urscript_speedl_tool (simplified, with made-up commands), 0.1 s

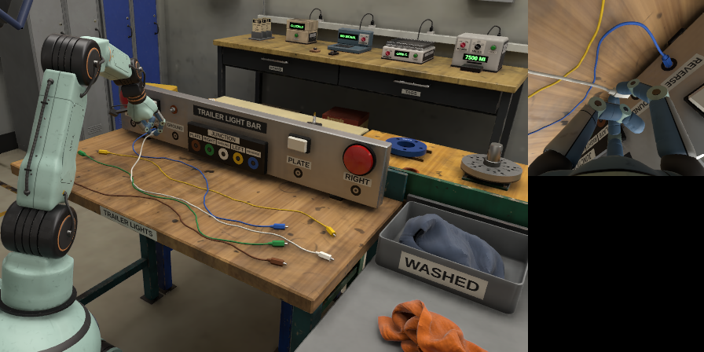R -354 538 1477, 16 90 41, 33 -44 83, 18, tips 0 28 99, 12 3 142, -12 3 142. Base. Camera 1485, 2 42 91, 100 -4 0

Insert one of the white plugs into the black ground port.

speedl(in_tool([-0.074, 0.112, 0.051, -0.06, -0.27, 0.54]), a=5)
rq_move(248)
set_thumb([0.000, 0.000, 0.000])
set_index([0.000, 0.000, 0.000])
set_middle([0.000, 0.000, 0.000])
set_base([0.000, 0.000, 0.00])
